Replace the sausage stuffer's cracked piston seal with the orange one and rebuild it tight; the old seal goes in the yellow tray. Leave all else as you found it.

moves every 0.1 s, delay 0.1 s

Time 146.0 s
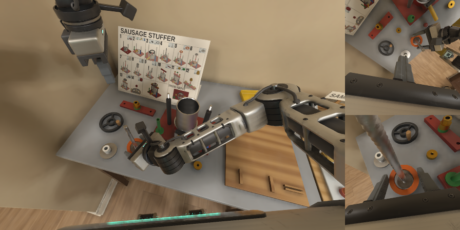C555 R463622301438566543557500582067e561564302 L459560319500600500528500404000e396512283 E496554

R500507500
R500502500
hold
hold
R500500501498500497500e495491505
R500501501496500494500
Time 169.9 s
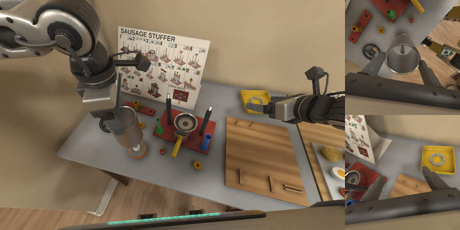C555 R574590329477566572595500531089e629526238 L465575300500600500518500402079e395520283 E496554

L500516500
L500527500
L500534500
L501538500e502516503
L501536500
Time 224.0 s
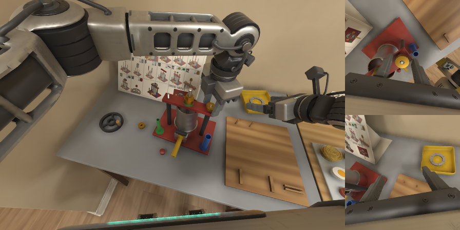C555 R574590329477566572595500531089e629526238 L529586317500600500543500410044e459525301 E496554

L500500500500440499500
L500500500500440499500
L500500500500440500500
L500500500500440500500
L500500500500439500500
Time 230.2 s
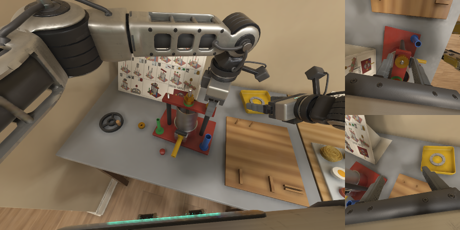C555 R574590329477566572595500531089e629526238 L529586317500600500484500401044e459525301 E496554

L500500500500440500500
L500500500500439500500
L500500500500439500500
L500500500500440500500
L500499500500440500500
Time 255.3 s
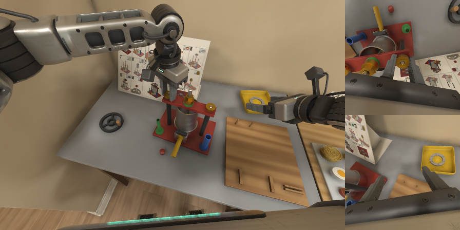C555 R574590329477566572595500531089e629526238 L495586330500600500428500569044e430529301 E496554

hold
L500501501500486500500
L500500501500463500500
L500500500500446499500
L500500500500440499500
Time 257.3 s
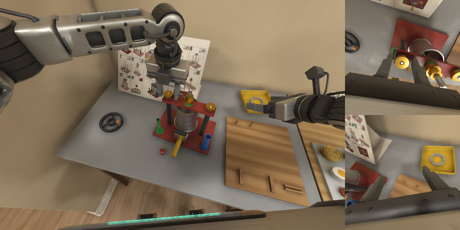C555 R574590329477566572595500531089e629526237 L495586330500600500598500480044e430530301 E496554

L500500500500440500500
L500500500500440500500
L500500500501439500500
L500500500501439500500
L500500500500440500500
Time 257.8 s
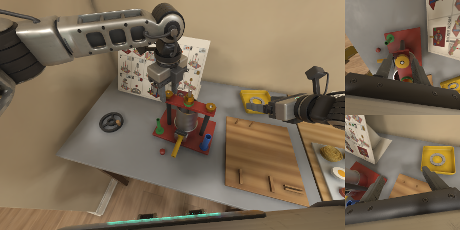C555 R574590329477566572595500531089e629526238 L495586330500600500552500586044e430530301 E496554

L499500500500453499460
L500500500500476500460
L500500500500493500471
hold
L500500500500514500500
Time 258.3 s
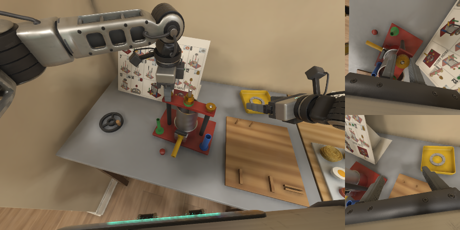C555 R574590329477566572595500531089e629526237 L495586330500600500511500599028e430531301 E496554

L500500500500538500500
L500500500500555500500
L500500500500560500500
L500500500500560500500
L500500500500560500500
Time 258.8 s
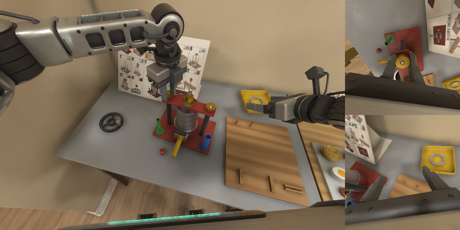C555 R574590329477566572595500531089e629526238 L495586330500600500579500561028e430530301 E496554

L500500500500560501500
L500500500500561501500
L500500500500561500500
L501500500499561500500
L501499500499560501500
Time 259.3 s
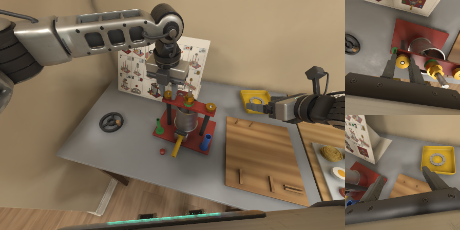C555 R574590329477566572595500531089e629526237 L495586330500600500590500456028e429530301 E496554

L501499500500560500500
L501499500500561500500
L501499500500561500500
L501499500500561500500
L501499500500561500500
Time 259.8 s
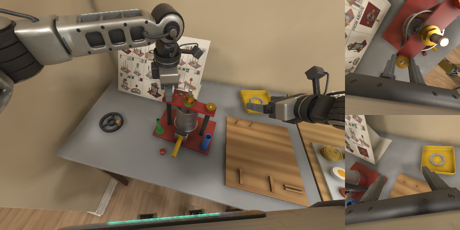C555 R574590329477566572595500531089e629526237 L495586330500600500489500401028e430530301 E496554

L501499500500560500500
L501499499499560500500
L501499499499561500500
L501499499499561500500
L501499499499561500500
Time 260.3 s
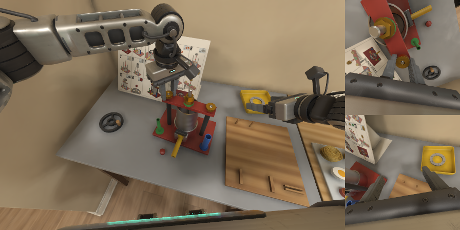C555 R574590329477566572595500531089e629526237 L495586330500600500410500456028e429529301 E496554

L501499499499560501500
L501499499500560501500
L500499499500561501500
L500499499500548501500
L500499499500524501500
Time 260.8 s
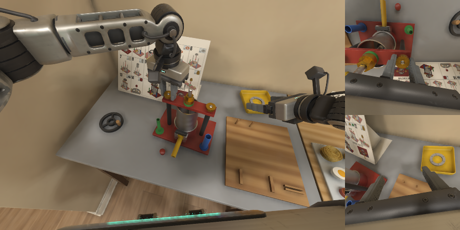C555 R574590329477566572595500531089e629526237 L495586330500600500420500560028e429529301 E496554

hold
hold
L500499499500499501516
hold
L500499500
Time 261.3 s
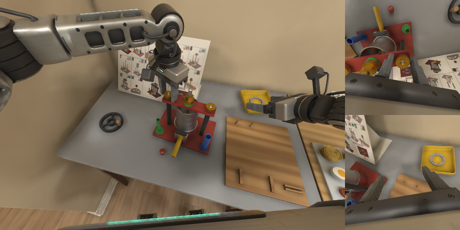C555 R574590329477566572595500531089e629526237 L495586330500600500428500569044e429529301 E496554

L500500501500500500500
L500500501500496500500
L500500500500475500500
L500500500500453500500
L500500500500442500500
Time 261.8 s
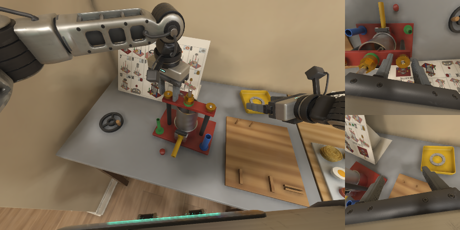C555 R574590329477566572595500531089e629526238 L495586330500600500408500540044e430529301 E496554

L499500500500440500500
L499500500501439500500
L500501500501439500500
L500501500500440499500
L500500500500440499500
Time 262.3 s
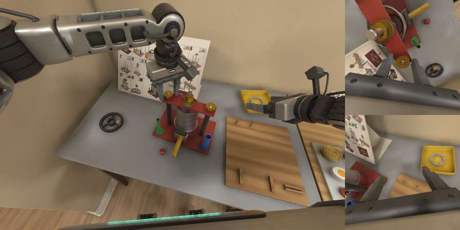C555 R574590329477566572595500531089e629526238 L495586330499600500417500444044e430530301 E496554

L500500500500439500500
L500500499500439500500
L500500499501440500500
L500500500501440500500
L500500500500440500500
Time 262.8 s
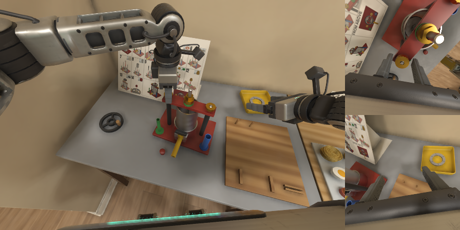C555 R574590329477566572595500531089e629526238 L495586330500600500525500403044e430530301 E496554

L500500500500439500500
L500500500501439500500
L500500500501440500500e500498500
L500499500500440499500
L500499501500439499500
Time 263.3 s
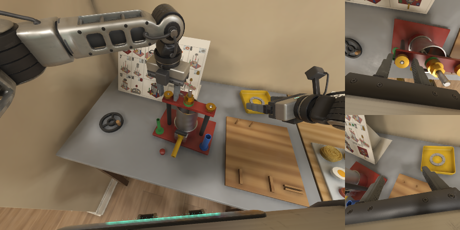C555 R574590329477566572595500531089e629526238 L495586330500600500595500469044e430531301 E496554

L500500500500439500500
L500500500500440500500
L500500500501440500500
L500500500501440500500
L500500500500439500500
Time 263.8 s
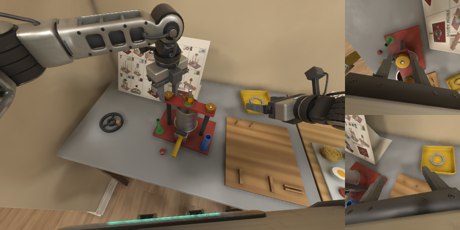C555 R574590329477566572595500531089e629526238 L495586330500600500569500572044e429531301 E496554

L500500500500443500460
L500501500500464500460
L500501500500487500471
hold
L500501500500504500500
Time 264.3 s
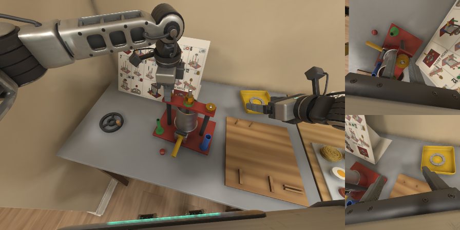C555 R574590329477566572595500531089e629526238 L495586330500600500511500599028e430532301 E496554

L500501500500525500500
L500501500500548500500
L500501500499559500500
L500500500499560500500
L500500500500560500500
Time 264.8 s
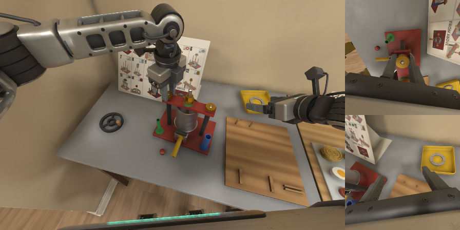C555 R574590329477566572595500531089e629526238 L495586330500600500572500570028e429531301 E496554

L500500500500561501500
L500500500500561501500
L500500500500560501500
L500500500500560501500
L501500500500561501500
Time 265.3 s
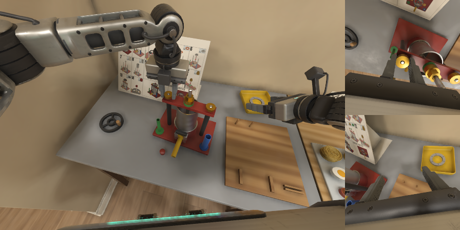C555 R574590329477566572595500531089e629526238 L495586330500600500594500467028e429531301 E496554

L501500500500561501500
L501500500500561501500
L501500500500561501500
L501500500500560501500
L501500500500560500500
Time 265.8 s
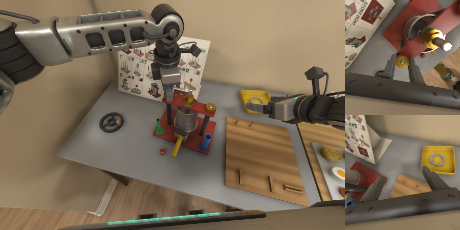C555 R574590329477566572595500531089e629526238 L495586330500600500500500400028e430530301 E496554

L501500500500561500500
L501500500500561500500
L501500500499561500500
L501500499499560500500
L501500499500560501500
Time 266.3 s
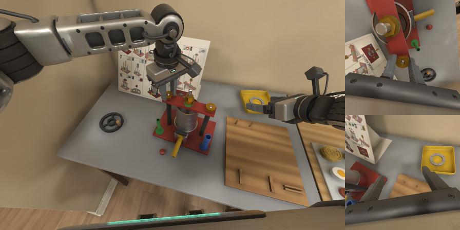C555 R574590329477566572595500531089e629526238 L495586330500600500415500447028e429530301 E496554

L501500499500561501500
L501500499499561501500
L500500499499561501500
L500500499499557501500
L500499499500536501500
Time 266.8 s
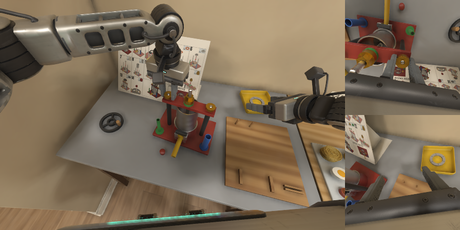C555 R574590329477566572595500531089e629526238 L495586330500600500415500552028e429530301 E496554

hold
hold
hold
L500499500500500500516
hold
L500500500
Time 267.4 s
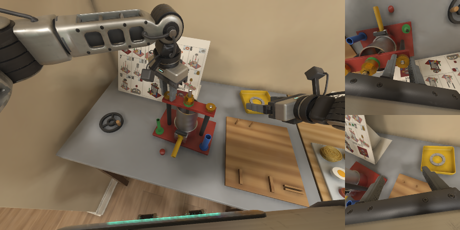C555 R574590329477566572595500531089e629526238 L495586330500600500428500569040e429530301 E496554

hold
L500500500500486501500
L500500500500463500500
L500500500500446500500
L500500500500440500500
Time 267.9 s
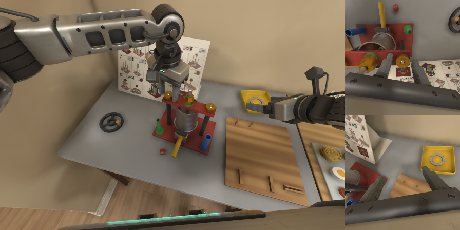C555 R574590329477566572595500531089e629526238 L495586330500600500413500549044e430529301 E496554

L500500500500440500500
L500500500501440500500
L500500500501439500500
L500500500500439499500
L500500500500440499500
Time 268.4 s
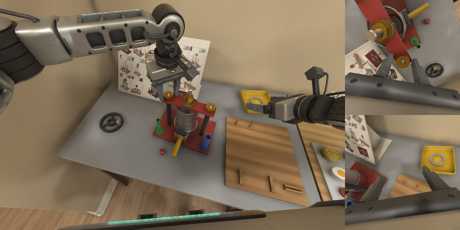C555 R574590329477566572595500531089e629526238 L495586330499600500417500444044e430530301 E496554

L499500500500440500500
L500500500500439500500
L500500500500439500500
L500500500501440500500
L500500500501440500500e499496500
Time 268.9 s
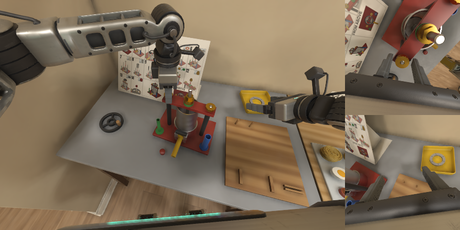C555 R574590329477566572595500531089e629526238 L495586330500600500514500401044e430531301 E496554

L500500500500439500500
L500500500500439500500
L500500500500440500500
L500500500501440500500
L500500500501440500500
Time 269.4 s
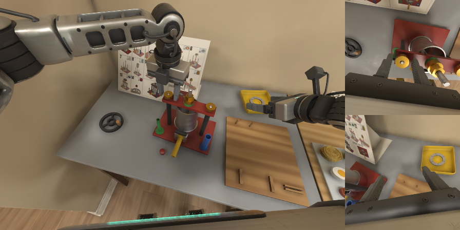C555 R574590329477566572595500531089e629526237 L495586330500600500595500469044e430530301 E496554

L500500500500439499500
L500500500500439499500
L500500500500440500500
L500500500500440500500
L500500500500439500500
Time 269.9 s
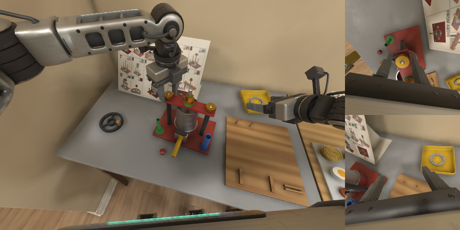C555 R574590329477566572595500531089e629526237 L495586330500600500561500579044e430530301 E496554

L500500500500453500460
L500500500500477500460
L500500500500494500465
hold
L500500500500513500500
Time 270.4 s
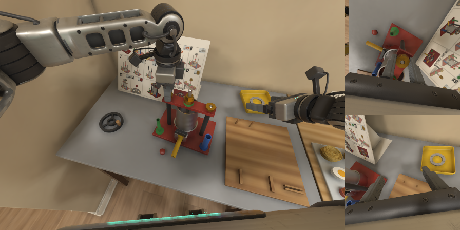C555 R574590329477566572595500531089e629526237 L495586330500600500511500599029e429531301 E496554

L500500500500537500500
L500500500500554500500
L500500500500560500500
L500500500500561500500
L500500500500561501500
